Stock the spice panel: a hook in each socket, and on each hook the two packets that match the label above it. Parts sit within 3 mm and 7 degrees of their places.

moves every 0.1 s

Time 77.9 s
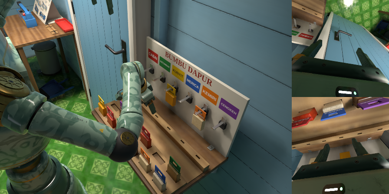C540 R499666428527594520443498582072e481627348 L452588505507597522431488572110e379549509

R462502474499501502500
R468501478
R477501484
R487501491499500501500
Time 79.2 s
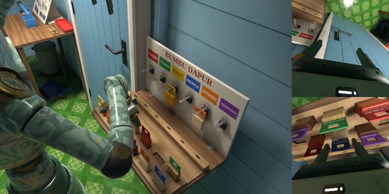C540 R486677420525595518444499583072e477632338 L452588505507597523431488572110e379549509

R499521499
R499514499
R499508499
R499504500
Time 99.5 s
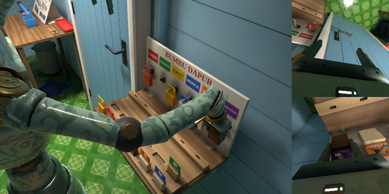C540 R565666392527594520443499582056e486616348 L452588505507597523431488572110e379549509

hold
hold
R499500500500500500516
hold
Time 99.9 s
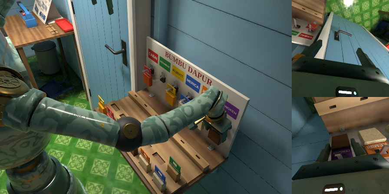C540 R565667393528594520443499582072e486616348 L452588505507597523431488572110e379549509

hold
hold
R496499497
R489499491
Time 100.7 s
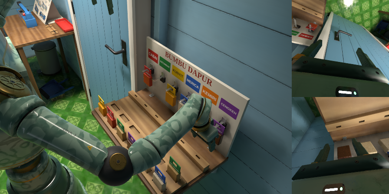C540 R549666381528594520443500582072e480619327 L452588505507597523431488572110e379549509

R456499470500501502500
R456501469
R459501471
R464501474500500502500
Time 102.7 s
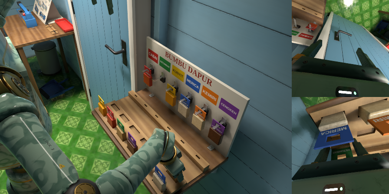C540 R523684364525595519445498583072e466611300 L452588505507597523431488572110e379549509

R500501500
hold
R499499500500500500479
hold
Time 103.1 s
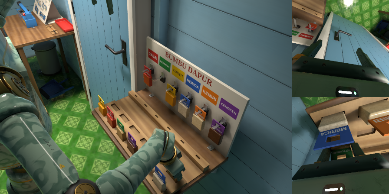C540 R523684364526595519445498583056e466611300 L452588505507597523431488572110e379549509

hold
R500500500
hold
R500500500500500500492
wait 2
R500489500
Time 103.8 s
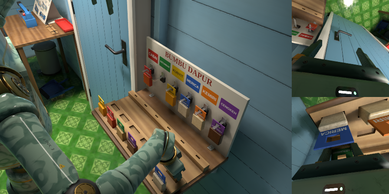C540 R523684364525595519445498583056e466611300 L452588505507597523431488572110e379549509

R502477501
R511468508
R518464518
R513471533
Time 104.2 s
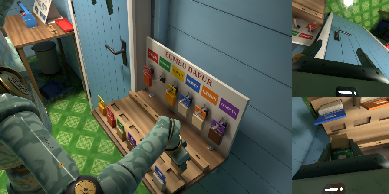C540 R528671368525595519444498583056e468610302 L452588505507597523431488572110e379549509

R503481545
R490490550
R481495551
R477497551
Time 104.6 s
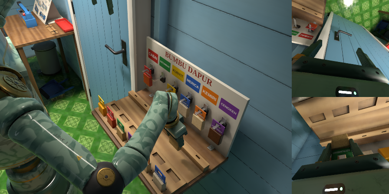C540 R525666389525595519444498583056e475619316 L452588505507597523431488572110e379549509

R477497551
R477498551501499500500
R477498551
R477498551
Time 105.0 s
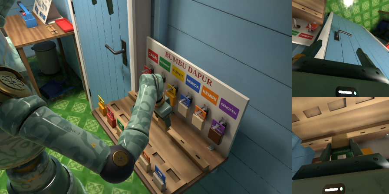C540 R515665412525595519444498583056e480625333 L452588505507597523431488572110e379549509

R477498550
R476497550500499500500
R477497550
R477497551
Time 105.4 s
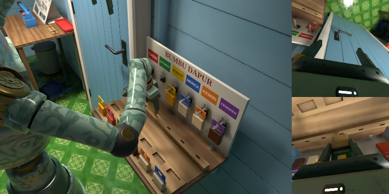C540 R505665435524595519443498582056e481627354 L452588505507597523431488572110e379549509

R479498550
R489499546
R500499539
R507499526
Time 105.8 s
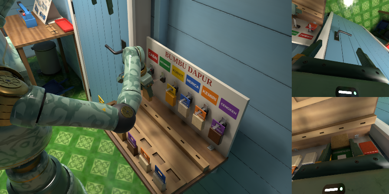C540 R500665453524595519443498582056e479626375 L452588505507597523431488572110e379549509

R509500512
R506500503
hold
hold
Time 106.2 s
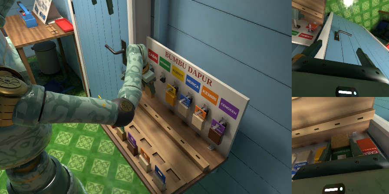C540 R503665459524595519443498582056e478625378 L452588505507597523431488572110e379549509

hold
R506500504
R512500508500500501500
R514501510
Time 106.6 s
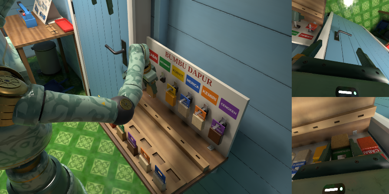C540 R506665461523595519443497582056e478624380 L452588505507597523431488572110e379549509

R514503511
R515502510501500498500
R514500509502500497500
R509501507
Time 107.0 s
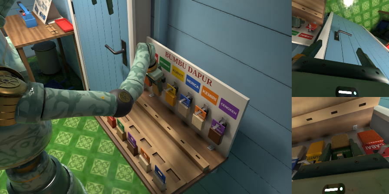C540 R512666465525595520443497582056e476622386 L452588505507597523431488572110e379549509

R505503503
hold
hold
R499500500500500500516
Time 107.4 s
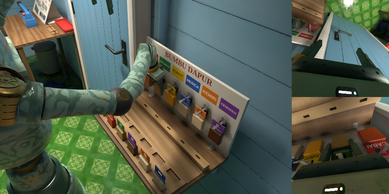C540 R514667466526594521443497582056e476622387 L452588505507597523431488572110e379549509

hold
hold
hold
R498500499
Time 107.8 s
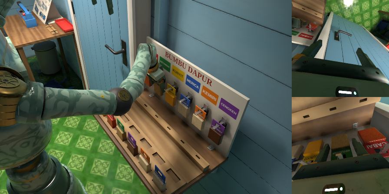C540 R514667466525594521443497582072e476622387 L452588505507597523431488572110e379549509

R492499494
R483499487
R471498479
R462498472
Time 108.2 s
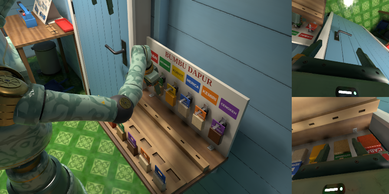C540 R506666461526594521443497582072e477626379 L452588505507597522431488572110e379549509

R457499469
R455500469
R455501469
R455501469498501501500
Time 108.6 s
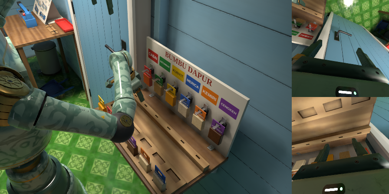C540 R486666447526594521443497582072e478631366 L452588505507597522431488572110e379549509

R455502468
R456502469
R459501472
R464501475
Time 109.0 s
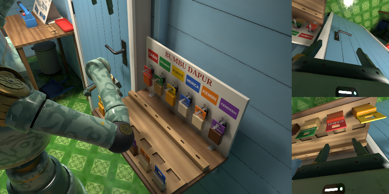C540 R469667436526595520444498583072e478632358 L452588505507597523431488572110e379549509

R475501482
R486501490499501501500
R493500495
R498500498499500501500
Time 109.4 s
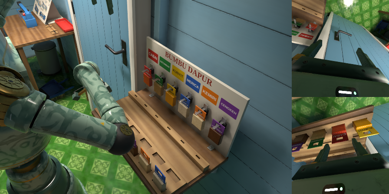C540 R460667429525595519444499583072e479632357 L452588505507597523431488572110e379549509

hold
hold
R499506500
R499514500
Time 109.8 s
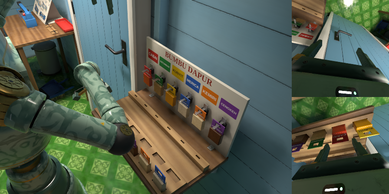C540 R460669429524595518444499583072e478632356 L452588505507597523431488572110e379549509

R499524499
R499530499
R499527499
R499521499
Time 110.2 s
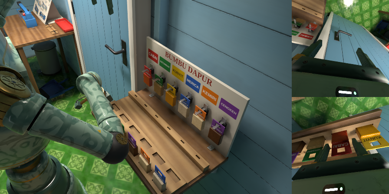C540 R459680429524595518444499583072e474639353 L452588505507597523431488572110e379549509

R499514499
R500509499
hold
hold
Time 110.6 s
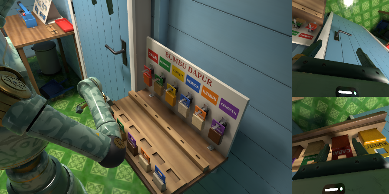C540 R459685429524595518444499583072e472641352 L452588505507597523431488572110e379549509

R499499500
R499499500500500499479
hold
R500500500
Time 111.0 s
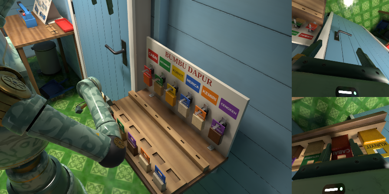C540 R459685429525595518444499583056e472641352 L452588505507597523431488572110e379549509

hold
hold
R500500500500500500492
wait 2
R500491500
R501481501
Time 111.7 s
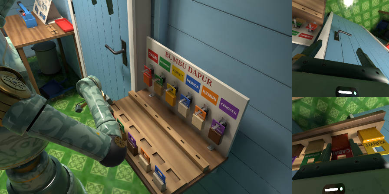C540 R459682429525595518444499583056e473641353 L452588505507597523431488572110e379549509

R508472506
R516467512
R522469522
R525477531
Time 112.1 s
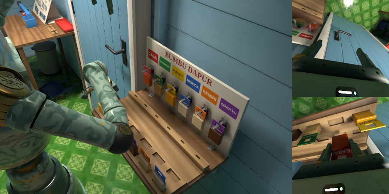C540 R467669436525595518444499583056e478633359 L452588505507597523431488572110e379549509

R524486539
R520492544500499500500e494498536
R517494546
R517495546
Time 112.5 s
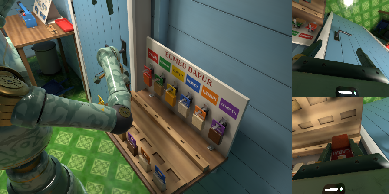C540 R477666456524596517444499583056e476630375 L452588505507597523431488572110e379549509

R518496545
R519497544
R520498537
R520499528
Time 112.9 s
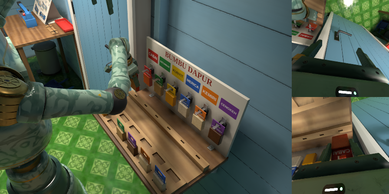C540 R485665472524596517444499583056e471625391 L452588506507597523431488572110e379549509

R517500517
R511500508501499499500
R505500503
hold
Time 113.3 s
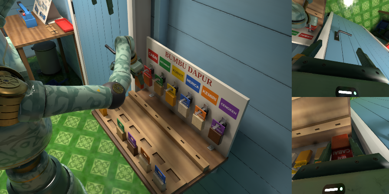C540 R490665477524595519443499582056e470623396 L452588505507597523431488572110e379549509

hold
hold
R505500504
R511500508501500500500
R512501509502500499500
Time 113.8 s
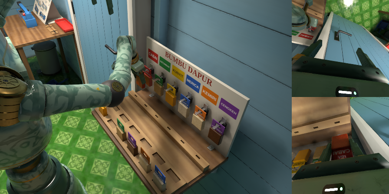C540 R493665479524595519443498582056e469621398 L452588505507597523431488572110e379549509

R511503508502500498500
R507505505
R503505502501500499500
hold
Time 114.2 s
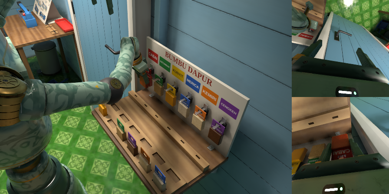C540 R496667482526594521443498582056e468621399 L452588505507597523431488572110e379549509

hold
R500501499500500500516
hold
hold
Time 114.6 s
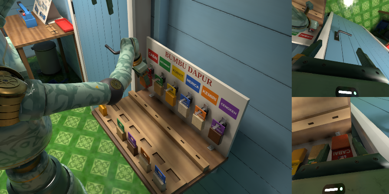C540 R496668481526594521443498582072e468621399 L452588505507597523431488572110e379549509

R500499500
R498499499
R492498495
R485498489
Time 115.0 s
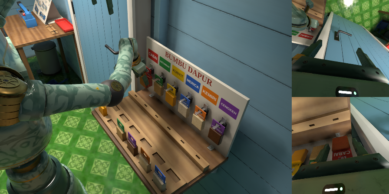C540 R494667480526594521443498582072e468622398 L452588506507597523431488572110e379549509

R475498481
R465499475
R460499472
R458500471499501501500
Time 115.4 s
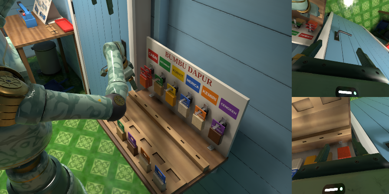C540 R478667469527594521443498582072e471629388 L452588505507597523431488572110e379549509

R458501471
R458501471
R457501471498501502500e504503489
R458501471
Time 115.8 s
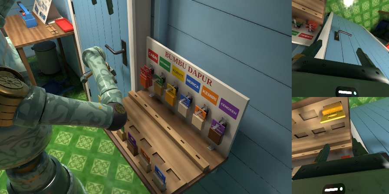C540 R459667456526595520444498583072e472633381 L452588505507597523431488572110e379549509

R463501474
R470501478
R479500485
R487500492499500501500
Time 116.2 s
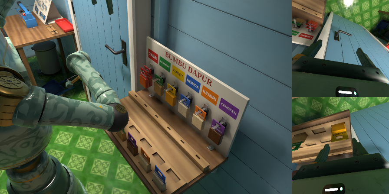C540 R448667448525595519444498583072e473633380 L452588505507597523431488572110e379549509

R493500496
hold
hold
hold
R500507500
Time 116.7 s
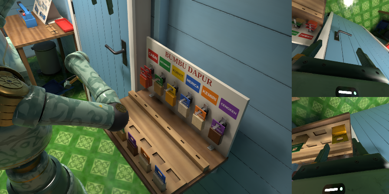C540 R447668447525595518444498583072e473632380 L452588505507597523431488572110e379549509

R500515500e492513495
R500524499499500500500e488519492
R500530499e487521490
R499527499e489518491
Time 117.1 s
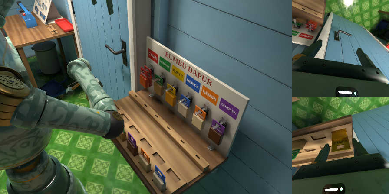C540 R447676447524595517444499583072e469640377 L452588505507597523431488572110e379549509

R499521499
R500514499
R500508499
R500503500
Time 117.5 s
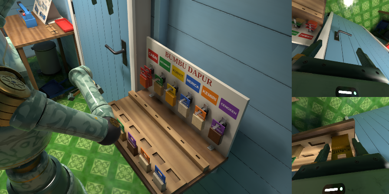C540 R447684447524595517444499583072e466643374 L452588505507597523431488572110e379549509

R499501500
hold
R500500499500500500479
hold
